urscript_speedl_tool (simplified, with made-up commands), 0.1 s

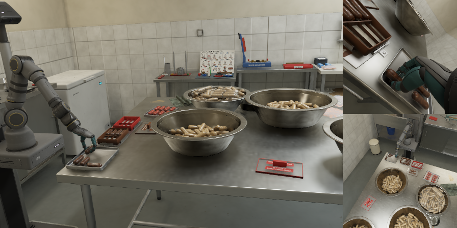R -411 553 1263, 0 100 -1, 96 0 -26, 18, tips 13 23 104, 18 54 106, 3 55 105. Base. Camera 1433, -2 30 95, 100 6 0

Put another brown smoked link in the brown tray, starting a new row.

speedl(in_tool([0.000, 0.000, 0.000, 0.00, 0.00, 0.00]), a=5)
rq_move(244)
set_thumb([0.000, 0.000, 0.000])
set_index([0.000, 0.000, 0.000])
set_middle([0.000, 0.000, 0.000])
set_base([0.000, 0.000, 0.00])
